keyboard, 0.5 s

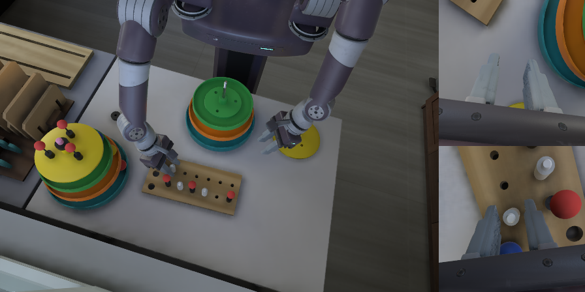R -86 844 323, 40 90 -15, -37 1 -93, 32. L 200 764 373, -42 91 -7, -18 0 98, 32. Base. Camera 887, 7 90 43, 100 -8 0

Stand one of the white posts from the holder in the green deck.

R> r11 s1 x23
